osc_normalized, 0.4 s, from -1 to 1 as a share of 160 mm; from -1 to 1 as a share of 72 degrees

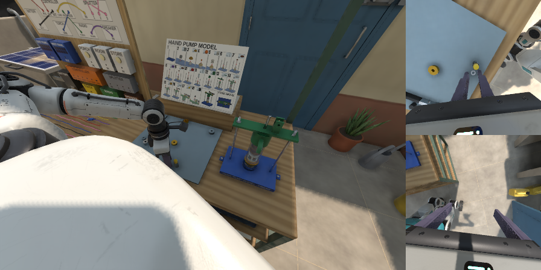R 337 -381 367, 0 0 -100, 0 -100 0, 128. L 270 403 38, 0 0 -100, -55 -84 0, 26. Base. Head 45 46. Camera 127 57 551, 50 49 -71, 70 -71 0

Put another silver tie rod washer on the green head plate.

[0.000, 0.000, 0.000, 0.000, 0.000, 0.000, -1.00, 0.000, -0.001, -0.098, 0.000, 0.000, 0.000, 0.59, 0.000, 0.000, 0.000, 0.000, 0.000]
